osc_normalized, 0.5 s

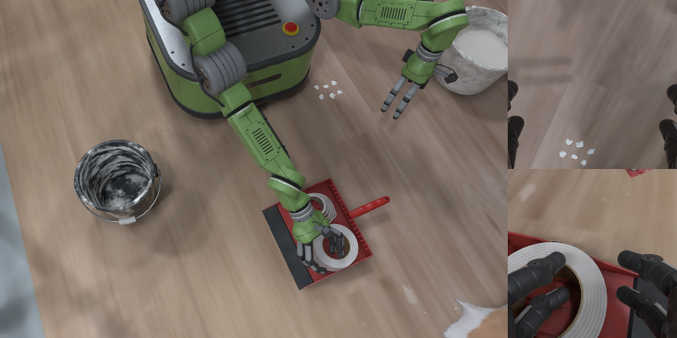R 733 -22 59, 76 21 -62, 27 -96 0, 45, tips 18 -31 147, 18 30 146, -18 30 146, -18 -30 146. L 434 345 203, 13 -5 -99, 41 -91 10, 126, tips 18 74 147, 18 -74 147, -18 -74 147, -18 74 147. Camera 818 -349 1101, -35 22 -91, 41 91 7

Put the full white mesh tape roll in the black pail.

[0.002, 0.002, -0.012, 0.000, 0.000, 0.000, 0.51, 0.000, 0.097, -0.001, 0.000, -0.052, 0.006, 0.000, -0.040, 0.012, 0.000, 0.045, 0.012, 0.000, 0.000, 0.000, 0.000, 0.000, 0.000, -1.00, 0.000, 0.000, 0.000, 0.000, 0.000, 0.000, 0.000, 0.000, 0.000, 0.000, 0.000, 0.000]
